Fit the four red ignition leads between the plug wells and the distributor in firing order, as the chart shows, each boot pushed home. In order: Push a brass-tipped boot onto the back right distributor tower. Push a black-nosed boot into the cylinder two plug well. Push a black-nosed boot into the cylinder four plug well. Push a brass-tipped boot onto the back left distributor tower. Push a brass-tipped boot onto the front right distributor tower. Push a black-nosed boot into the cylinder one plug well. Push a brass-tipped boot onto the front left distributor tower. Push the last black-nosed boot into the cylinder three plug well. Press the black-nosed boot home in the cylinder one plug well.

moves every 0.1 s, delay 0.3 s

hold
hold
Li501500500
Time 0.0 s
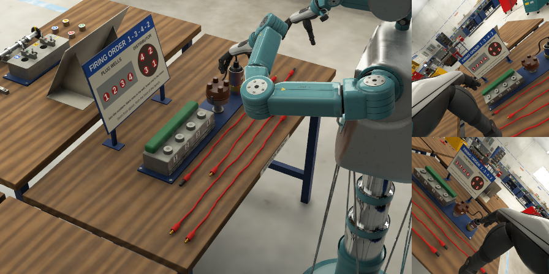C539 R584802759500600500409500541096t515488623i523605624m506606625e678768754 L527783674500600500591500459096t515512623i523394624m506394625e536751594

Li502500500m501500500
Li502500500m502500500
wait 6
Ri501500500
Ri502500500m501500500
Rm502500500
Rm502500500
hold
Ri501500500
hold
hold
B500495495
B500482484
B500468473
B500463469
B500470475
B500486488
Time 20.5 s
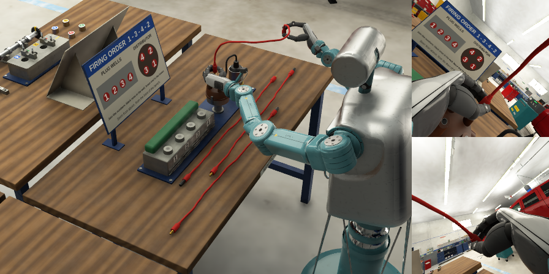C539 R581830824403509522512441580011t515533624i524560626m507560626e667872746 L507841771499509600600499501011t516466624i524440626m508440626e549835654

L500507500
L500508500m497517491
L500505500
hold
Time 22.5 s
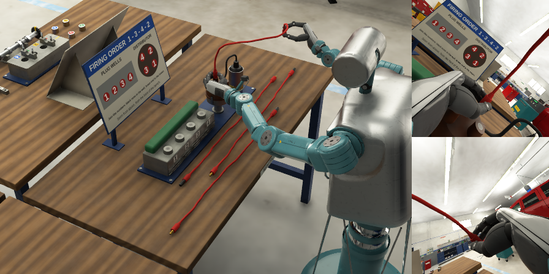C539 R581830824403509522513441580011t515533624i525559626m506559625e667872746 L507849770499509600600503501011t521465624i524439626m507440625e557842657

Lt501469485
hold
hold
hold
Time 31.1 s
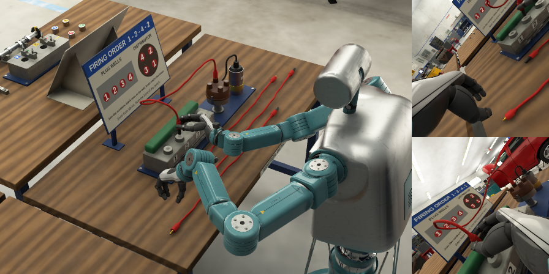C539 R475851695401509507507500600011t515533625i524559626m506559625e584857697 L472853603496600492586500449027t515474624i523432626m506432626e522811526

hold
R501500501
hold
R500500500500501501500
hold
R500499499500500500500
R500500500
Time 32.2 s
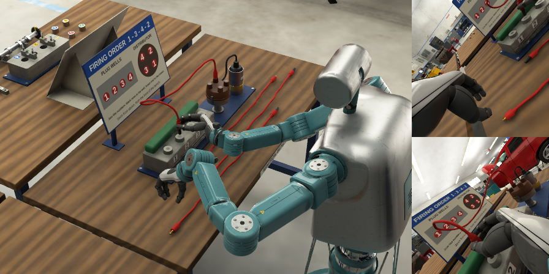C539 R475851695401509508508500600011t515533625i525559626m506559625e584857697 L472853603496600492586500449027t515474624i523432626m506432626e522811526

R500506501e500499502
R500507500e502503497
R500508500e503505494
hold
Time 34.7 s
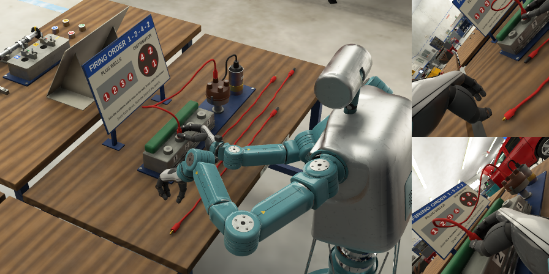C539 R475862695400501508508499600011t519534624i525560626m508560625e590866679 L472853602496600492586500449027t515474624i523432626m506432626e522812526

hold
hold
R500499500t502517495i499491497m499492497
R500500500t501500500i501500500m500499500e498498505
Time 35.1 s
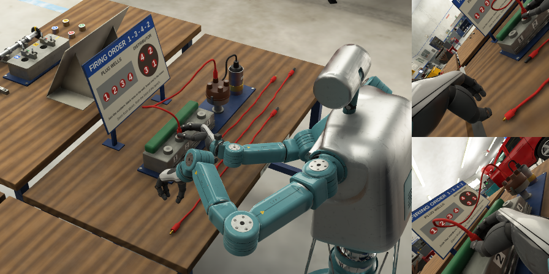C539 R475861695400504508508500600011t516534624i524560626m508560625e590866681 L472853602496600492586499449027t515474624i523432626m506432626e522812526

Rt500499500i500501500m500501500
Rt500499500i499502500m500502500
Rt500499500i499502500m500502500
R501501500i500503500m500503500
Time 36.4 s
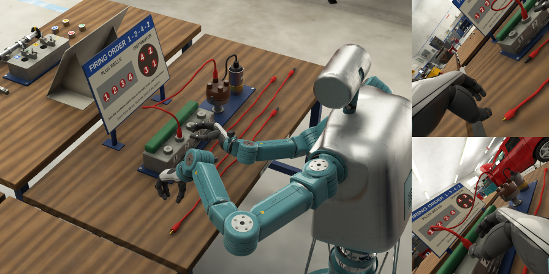C539 R490858692401512507507502600028t515525625i524568625m507568625e598871692 L472853603496600493586500449027t515474624i523432626m506432626e522812526

R527495523511486480500e517491541
R526495523511486480500e516486541
R526495522511487480500e514482539
R526495522511487480500
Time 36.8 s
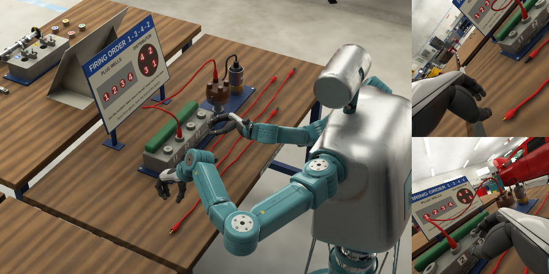C539 R505856696409540495491493599028t515525625i524568626m507568625e607871707 L472853603496600493586500449027t515474624i523432626m506432626e522812526

R526495521511486480500
R525496521511486480500
R525496521511486480500
R525496521510487480500e512472529
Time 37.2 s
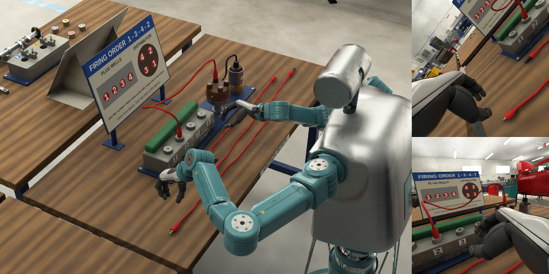C539 R517855705426566487468483593028t515525625i524568626m507568625e613864724 L472853603496600493586500449027t515474624i523432626m506432626e522812526

R525496521510487480500
R525497520511486480500
R525497520511486480500
R524497520510487480500
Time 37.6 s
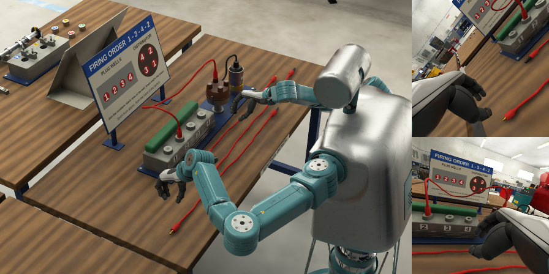C539 R529854714452587487444481581028t515525625i524568626m507568625e619854737 L472853603496600493586500449027t515474624i523432626m506432626e522812526

R523498519510488481500
R520498516509489483500
R517499513507491486500
R512499509505494490500
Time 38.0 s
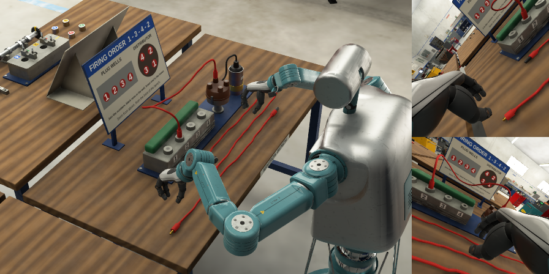C539 R541853723481598496425489565028t515525625i524568626m507568625e623843745 L472853603496600492586500449027t515474624i523432626m506432626e522812526

R508500506503496494500
R504500503502498497500
hold
hold
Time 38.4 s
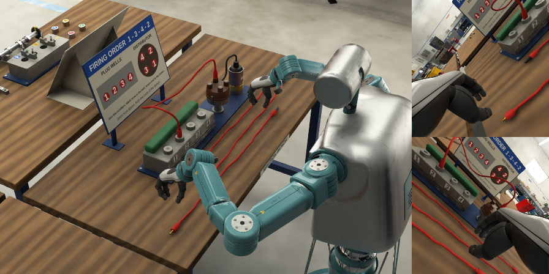C539 R549853729502600506415498553028t515525625i524568626m507568625e625837748 L472853603496600492586500449027t515474624i523432626m506432626e522812526

hold
hold
B500495500
B500484500
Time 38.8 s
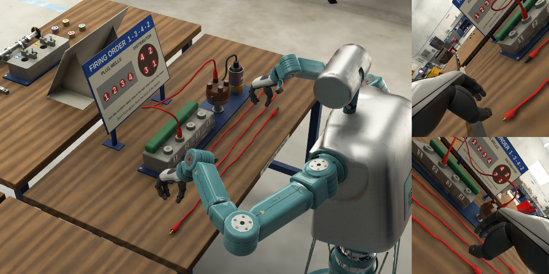C539 R550853730504600508414500551028t515525625i524568626m507568625e626836749 L472853603496600492586499449027t515474624i523432626m506432626e522812526

B499469500
B499456500
B499450500
B500451500
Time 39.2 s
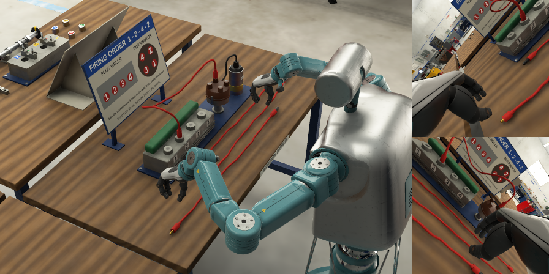C539 R552853734504600508414500552028t515525625i524568626m507568625e627836751 L474853606496600493586500449027t515474624i523432626m506432626e524812529

B500459500
B500472500
B500489500
R499499498
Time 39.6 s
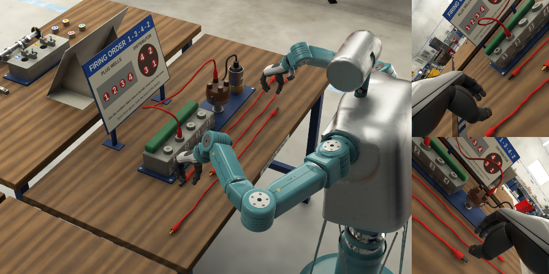C539 R564853753504600507414500552028t515525625i524568626m507568625e638836769 L485853625496600492586500449027t515474624i523432626m506432626e534812547

hold
hold
hold
hold
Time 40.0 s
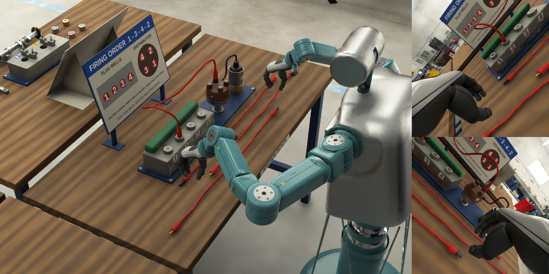C539 R566853757504600507414500552028t515525625i524568626m507568625e642836776 L487853629496600492586499449027t515474624i523432626m506432626e538812553

hold
R500503500 L498502496
R500506500 L495505491
R500509500 L492509484
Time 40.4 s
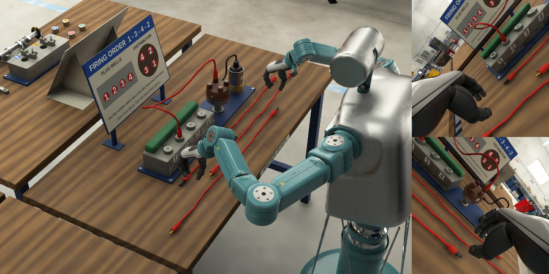C539 R566853757504600507414500552028t515525625i524568626m507568625e641836775 L487853629496600492586500449027t515474624i523432626m506432626e538812553

R500511500 L489511479
R500514501 L486514473
R499516501 L484517469
R499517501 L483518467
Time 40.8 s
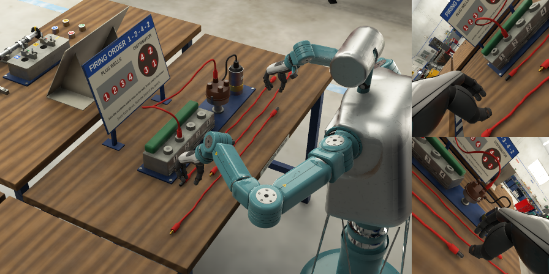C539 R566856757504600507414500552028t515525625i524568626m507568625e642837775 L485856624496600492586499449027t515474624i523432626m506432626e540812551

R500517500 L483517468
R500515500 L486514472
R500512501 L489512477500500501500
R500509501 L492509484
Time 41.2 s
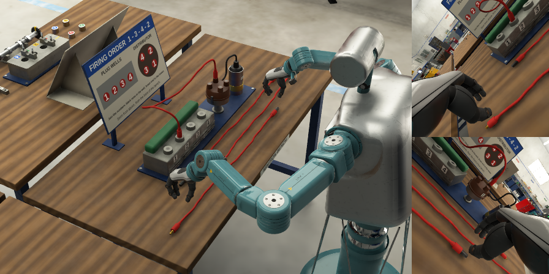C539 R566863758504600507414500552028t515525625i524568626m507568625e645840774 L478863611496600492586499449027t515474624i523432626m506432626e545812545

R500506500 L494506490
L497503495
hold
R500500500
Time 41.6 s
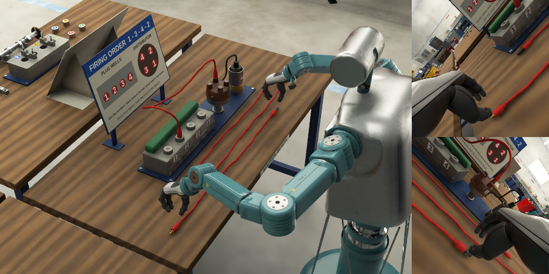C539 R566867758504600507414500552028t515525625i524568626m507568625e647842774 L474867602496600493586500449027t515474624i523432626m506432626e548811543

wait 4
R499500499
hold
hold
hold
R500505500 L500505500
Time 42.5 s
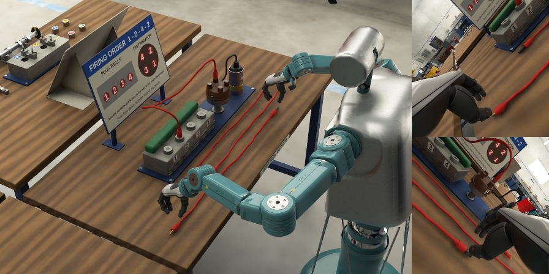C539 R566868758504600507414500552028t515525625i524568626m507568625e647842774 L473868601495600492586500449027t515474624i523432626m506432626e548811543

R500512500 L500511500
R501519500 L500519499
R501523500 L500523499
R501524500 L501524500
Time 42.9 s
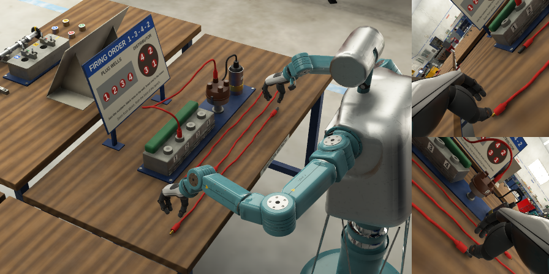C539 R565868757504600507414500552028t515525625i524568626m507568625e647843773 L473869602495600493586500449027t515474624i523432626m506432626e548811543

R500521500 L500522500500499500500
R500518500 L500518500
R500515500 L500514500
R500512500 L500512500
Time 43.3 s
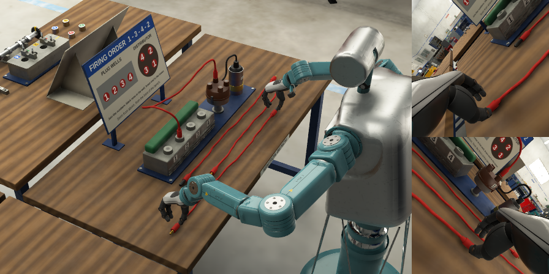C539 R566878757504600507414500552028t515525625i524568626m507568625e649846772 L473878601496600492586500449027t515474624i523432626m506432626e547813544

R500510500 L500510500
R500506500 L500506500
Li501500500
hold
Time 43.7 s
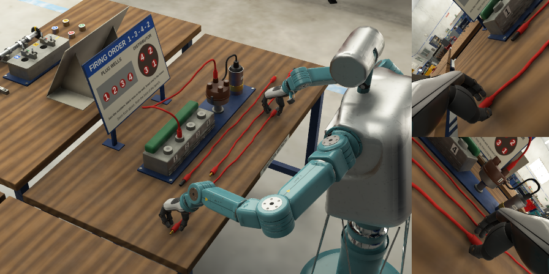C539 R566884757504600507414500552028t515525625i524568626m507568625e651848771 L473884601496600492586500450027t515474624i523432626m506432626e546815545

hold
Rt500506500i500495500m500495500 Lt500495500i500506500m500506500
hold
Rt500506500i500494500m500495500 Lt500495500i500507500m500506500
Rt500506500i500493500m500495500 Lt500496500i500507500m500506500
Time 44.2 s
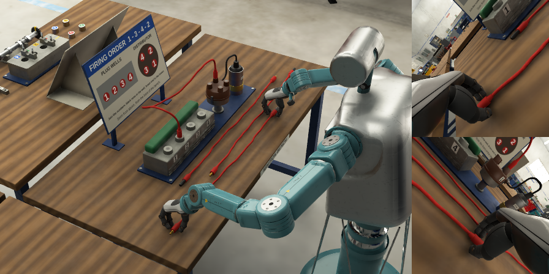C539 R566885757504600508414499552027t515525625i524567626m507568625e651848771 L473885601495600493586501450027t515474624i524433626m506432626e546815545

Rt500505500i500493500m500495500 Lt500496500i500507499m500506500
Rt500501499i500493499m500500499 Lt499500500i500508499m500501499
Rt500507498i499495498m499497498 Lt500490497i499507497m500505497
Rt502518493i498491496m499492496 Lt502479492i498510496m500509495
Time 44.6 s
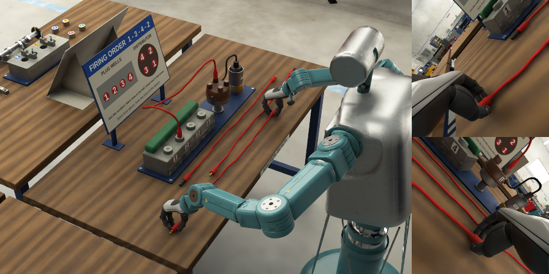C539 R565885758503600508414499552016t515531625i524563626m507562626e651848771 L473885601495600493586501450016t516469625i524438626m506438626e546815545

Rt503528489i497488495m499488495 Lt503471488i497513494m499512494
Rt504528489i498486495m499487495
Rm499487494 Lm499513494
Rt503526489 Lt503474490i497514495
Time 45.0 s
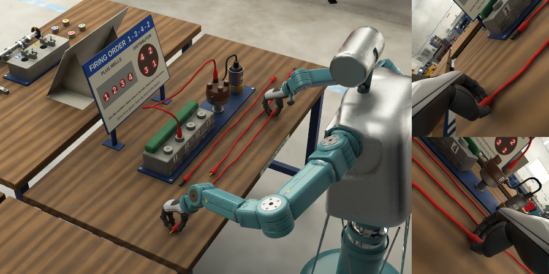C539 R565885758503600508414499552013t515533624i524560626m506561625e651848771 L473885601495600493586501450013t515469624i524441626m506440625e546815545

hold
hold
R500494499 L501495500
R501486502499501500500 L501487502501499499500
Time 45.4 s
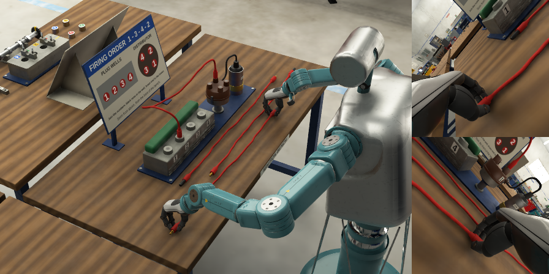C539 R566885758504600508414499552012t515534624i524561626m506561625e652848771 L473885601495600493586501450012t515467624i524440625m506440625e546815545

R503476513496506506500e511486509 L504475514508495499500
R506470525492511512500 L509469527515489499500
R507467532489513516500 L512467535519486498500
R508468534488514517500i497485494 L512469537520485498500
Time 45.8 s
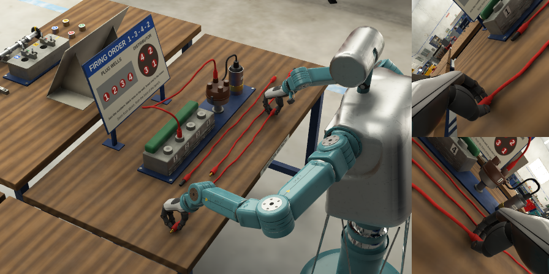C539 R566883758504600507415500552011t515534624i525561626m506561625e651848771 L473883602496600493587500450012t515467624i524441626m507440625e547815544

R508470534488515518500 L512470538521484498500
R508471534488515518500 L512471538522484498500
R507473532488515518500 L512473538522484498500
R505476530488515517500 L511477537522484498500e492500507
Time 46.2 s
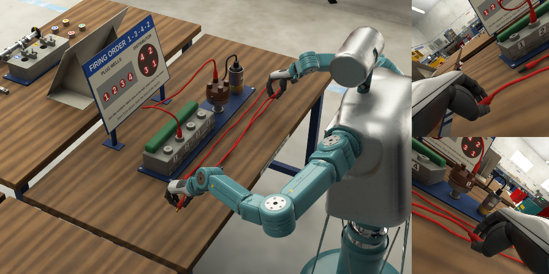C539 R568869770483598493427492567011t515534624i525560626m506561625e664839775 L478869616497598518595509469012t515467624i524441626m507440625e548813543

R502482526488515517500 L510482535522485498500t504474489
R499486523488515518500 L508485534522485498500
R498491521488515518500 L507491532522484497500
R496494519488515518500 L506494532522484497500
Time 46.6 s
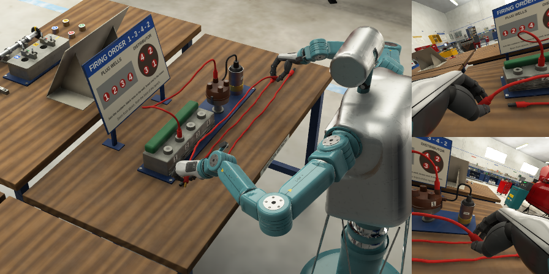C539 R569857783455588483447489584011t515534624i525560626m506561625e677829776 L482858634491588547599512496012t515467624i524441626m507440625e545813545

R495495517488516518500e502514495 L506496532522484498500
R495495516488516518500e499522493 L506495532522484498500
R495495517488515517500e495531490 L507495532522484498500
R495495517489515517500e492536488 L508495533521485498500
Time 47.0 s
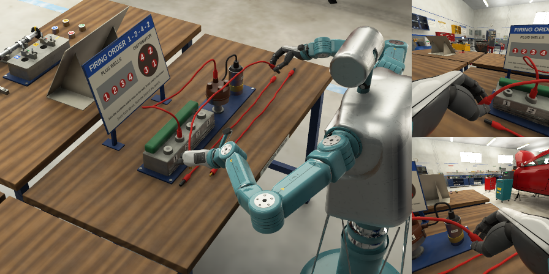C539 R567852792430569481469494595011t515534624i525560626m506561625e681828775 L485852649480569569597506522012t515467624i524440626m507440625e540817551

R497494515494513516500 L511494540519488498500e486533542
R500492513499511514500 L516494546516493497500e492542548
R503491510505507510500 L520495548511500498500e500543547
R505491507509504506500 L523496548506505498500e505540545
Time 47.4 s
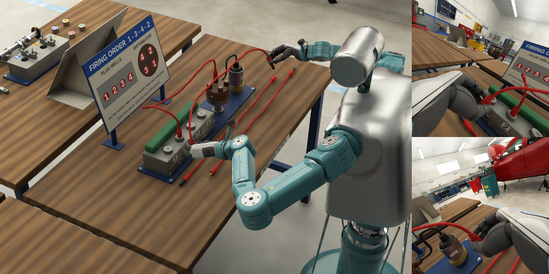C539 R564849800412546489491507599011t514534624i525560625m506561625e680840771 L487849663464546581590494544012t515467624i524440626m507440625e533827564

R505491505511502504500 L524495548504508499500e506530543
R505492504511502503500 L524495548503509499500e503517540
R506492504511501503500 L524495548503510499500e500508539
R506492504511501503500 L525495548503510499500e500504538
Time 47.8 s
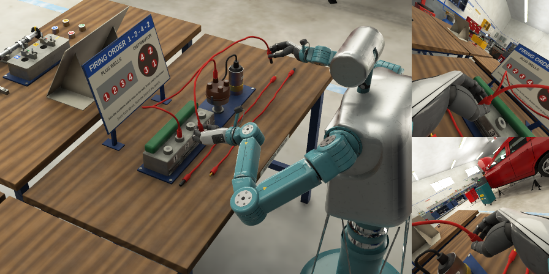C539 R565844805405532501502501600011t514534624i525560625m506561625e679849766 L495846684463533587588483544012t515467624i524440626m507440625e532845584

R505492504511501503500 L525495548502510499500e502502538
R505491504512501502500 L524495548502510498500e504500538
R506492504512501502500 L524495548503509498500e505499538
R506493505511501503500 L524495548503509499500e506497537
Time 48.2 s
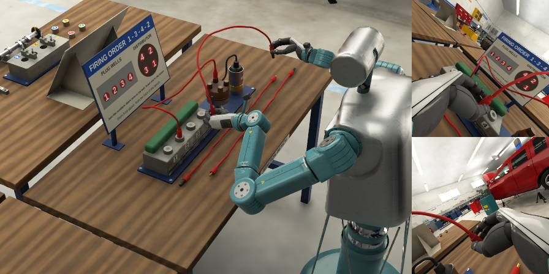C539 R567841807404527508504485599011t514534624i525560625m506561625e680852763 L506844705477529593593479530012t516467624i524440626m507440625e532850602

R506493505511501503500t505526489i496485494m500487494 L521495549503510500500e507496536
R506492504511501503500 L516496549504509501500e509494535
R505492504510501503500 L503497546505507504500e508493530
R504493504509501502500 L489499542506506507500e507493525
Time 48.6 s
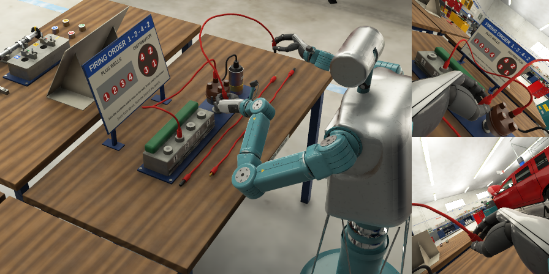C539 R570837809403521514506468595011t514534624i525560625m506561625e681856759 L517841727490526596596476516012t516467624i524440626m507440625e534849619

R504493504509501502500 L477501534506504508500e506494519
R504493503509501502500 L469502526506501510500e506495516
R504494503509501502500 L465502521506500511500e507495516
R504495503508501502500 L466503518506500510500e508496517
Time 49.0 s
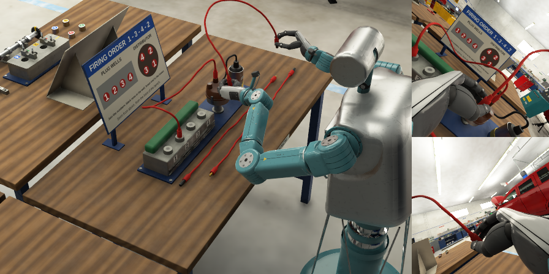C539 R572834811403516518509454589011t516534624i523560626m507560625e680861755 L519840747500520598598481504012t516467624i524440626m507440625e538846632

R503496502506501502500 L473503512505500507500e508496514
R502497501504500501500 L482502507503499505500e505495510
L490500503e501496506
hold
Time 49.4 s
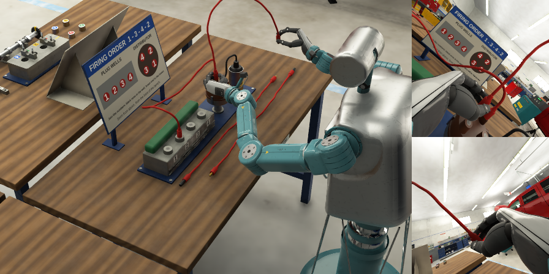C539 R574831813403510521512444582011t516534624i523560626m507560625e677865752 L506841758500511599600495501012t516467624i524440626m507440625e541844640

Rt503526489
hold
hold
hold
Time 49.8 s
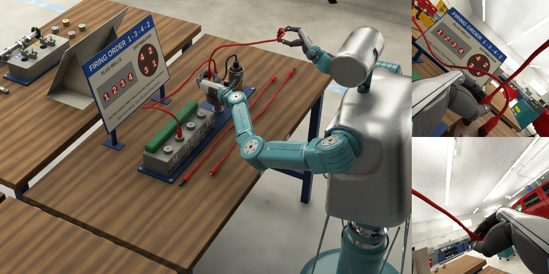C539 R574830813403509521512441580011t516534624i523560626m507560625e677866751 L501841760499509600600500501012t516467624i524440626m507440625e542842643

hold
L499500499
hold
hold
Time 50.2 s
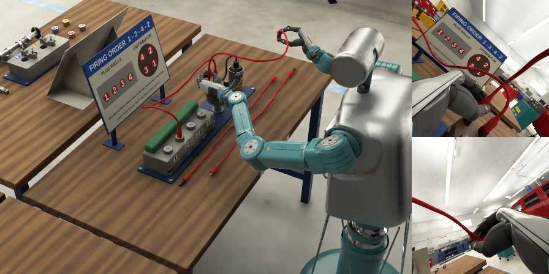C539 R574830813403509521512441580011t515534624i523560625m507560625e677866751 L501841760499509600600500501012t516467624i524440626m507440625e542842643

hold
hold
hold
hold
